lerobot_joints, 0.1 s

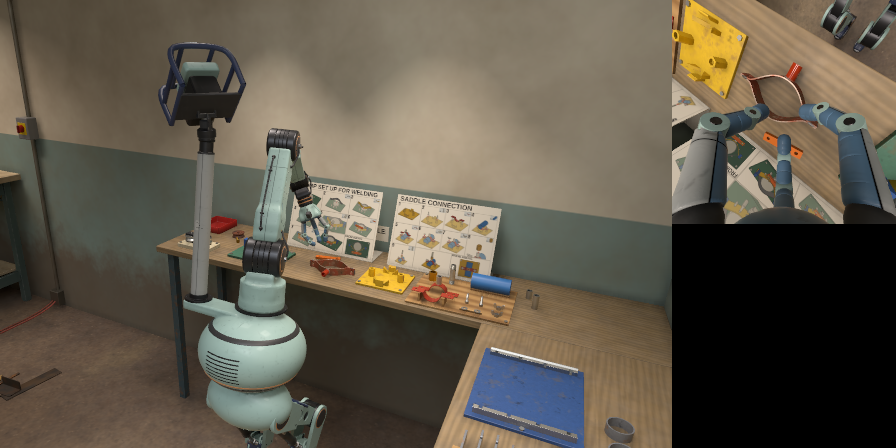R joints -18 17 105 -29 64 -55, 420 41 981, -4 -42 -91, 0 91 -42, 40, tips 0 -28 147, 24 14 146, -25 14 146. Torso joints 239. Base. Camera -1242 -803 1685, 86 40 -32, 43 -90 3
{"j1.pos": -18.5, "j2.pos": 16.6, "j3.pos": 104.5, "j4.pos": -28.7, "j5.pos": 63.7, "j6.pos": -54.7, "grip.pos": 28, "thumb_x.pos": 0.0, "thumb_y.pos": -27.8, "thumb_z.pos": 146.6, "index_x.pos": 23.9, "index_y.pos": 14.3, "index_z.pos": 146.3, "middle_x.pos": -24.5, "middle_y.pos": 14.4, "middle_z.pos": 146.3, "t1.pos": 238.6, "forward.pos": 0.0, "left.pos": 0.0, "turn_left.pos": 0.0}

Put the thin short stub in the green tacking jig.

{"j1.pos": -18.4, "j2.pos": 16.7, "j3.pos": 104.4, "j4.pos": -28.6, "j5.pos": 63.6, "j6.pos": -54.9, "grip.pos": 28, "thumb_x.pos": 0.0, "thumb_y.pos": -27.9, "thumb_z.pos": 146.6, "index_x.pos": 23.8, "index_y.pos": 14.3, "index_z.pos": 146.4, "middle_x.pos": -24.6, "middle_y.pos": 14.4, "middle_z.pos": 146.4, "t1.pos": 238.6, "forward.pos": -2.9, "left.pos": -33.9, "turn_left.pos": 0.1}
